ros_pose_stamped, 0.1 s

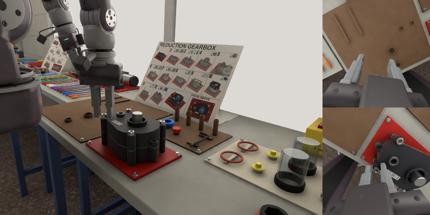R 286 -111 980, 0 0 -100, 72 -69 0, 21. L 374 192 1047, 25 -17 -95, -59 -80 -1, 57. Base. Camera 13 -607 1168, 66 69 -30, 73 -69 3
right_pose: {position: {x: 0.2864, y: -0.1110, z: 0.9798}, orientation: {x: 0.920, y: 0.393, z: 0.001, w: 0.001}}
right_gripper: {position: 0.0214}
left_pose: {position: {x: 0.3743, y: 0.1922, z: 1.0470}, orientation: {x: 0.939, y: -0.309, z: 0.145, w: 0.045}}
left_gripper: {position: 0.0567}
base: {forward: 0.0000, left: 0.0000, turn_left: 0.000}

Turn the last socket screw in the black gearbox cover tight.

right_pose: {position: {x: 0.2864, y: -0.1112, z: 0.9794}, orientation: {x: 0.789, y: 0.614, z: 0.000, w: 0.002}}
left_pose: {position: {x: 0.3743, y: 0.1920, z: 1.0470}, orientation: {x: 0.939, y: -0.309, z: 0.145, w: 0.044}}
base: {forward: 0.0001, left: 0.0001, turn_left: 0.000}
